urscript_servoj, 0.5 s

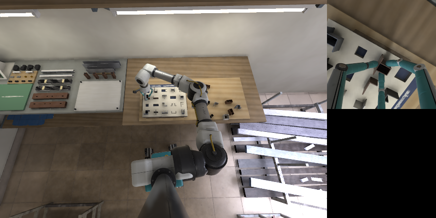R joints 72 12 -87 66 -106 82 -118, 570 54 903, 1 1 -100, 99 -13 1, 22, tips 0 -16 199, 16 9 200, -15 9 200. Torso joints 476. Base. Camera 35 -12 1975, 36 -5 -93, -14 -99 0
servoj([1.2625, 0.2157, -1.5106, 1.1547, -1.8558, 1.4278, -2.0654])
rq_move(223)
set_thumb([0.000, -0.016, 0.199])
set_index([0.016, 0.009, 0.200])
set_middle([-0.015, 0.009, 0.200])
set_torso([0.476])
set_base([0.000, 0.000, 0.0000])

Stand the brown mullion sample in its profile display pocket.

servoj([1.2496, 0.2097, -1.5166, 1.1383, -1.8627, 1.4119, -2.0722])
rq_move(245)
set_thumb([0.000, -0.014, 0.199])
set_index([0.012, 0.009, 0.199])
set_middle([-0.011, 0.007, 0.199])
set_base([0.000, 0.000, -0.0001])
